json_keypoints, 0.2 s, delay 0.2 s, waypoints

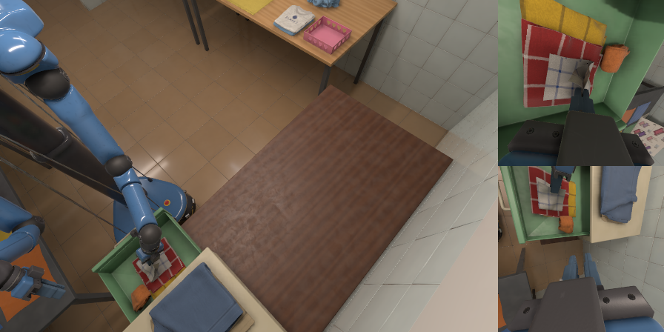R 525 -206 370, 51 15 -85, 83 17 53, 16. L 565 -6 115, 0 -48 -88, 0 -88 48, 2. Base. Camera 991 300 1232, -36 24 -90, 70 71 -8
{"right": {"points": [463.8, -224.7, 471.5, 510.2, -209.5, 360.4, 540.1, -203.4, 379.5]}, "left": {"points": [564.3, 52.1, 220.2, 564.7, -15.6, 120.5, 564.6, 3.9, 109.7]}, "base": [0.0, 0.0, 0.000]}

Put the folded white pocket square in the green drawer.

{"right": {"points": [464.5, -225.1, 471.5, 510.7, -209.5, 360.4, 540.6, -203.2, 379.6]}, "left": {"points": [564.0, 75.6, 187.3, 564.4, 10.7, 85.8, 564.2, 28.6, 76.4]}, "base": [-0.5, -0.2, -0.001]}
